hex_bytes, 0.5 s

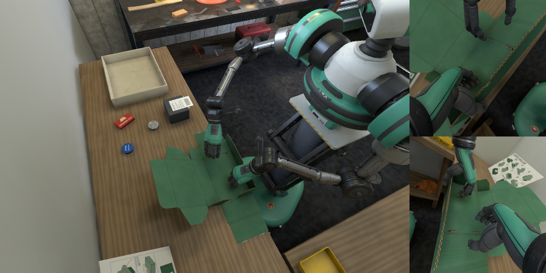R 76 809 477, 3 99 -11, -9 -11 -99, 55, tips 15 12 124, 21 81 125, 4 83 125, -12 82 122, -27 87 109. L 191 842 351, 23 97 1, 97 -23 4, 50, tips 15 -14 125, 21 -78 125, 4 -80 125, -13 -80 121, -27 -82 109. Base. Camera 867, 2 83 56, 100 -3 0

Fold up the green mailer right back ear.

6416F378463A990BDAC917FF8A38028007608028007438028007718017FE73A80480080080080080080061E7F47FC7F27FD7E27FB800800800800800800800800800800800800
